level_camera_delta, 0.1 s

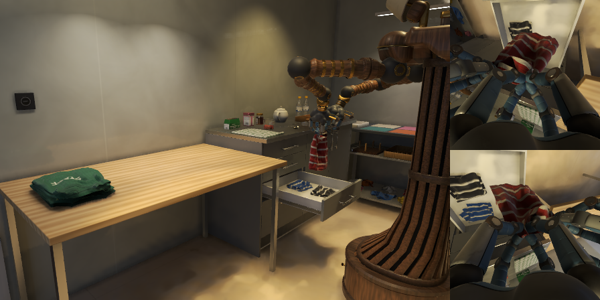R 669 338 2086, -47 87 -10, -88 -48 1, 8, tips 0 -15 173, 13 -2 173, 0 12 172, -12 -3 171. L 604 340 2020, 8 88 48, 4 47 -88, 3, tips 0 13 175, 11 2 173, -3 -9 172, -10 2 172. Base. Camera 1319, 0 22 98, 100 0 0

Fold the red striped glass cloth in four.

R500484500500500500492t500520486i470501478m500471478r527503480 L500484500500500500497t500478484i471499477m503527478r529498476 B500500500
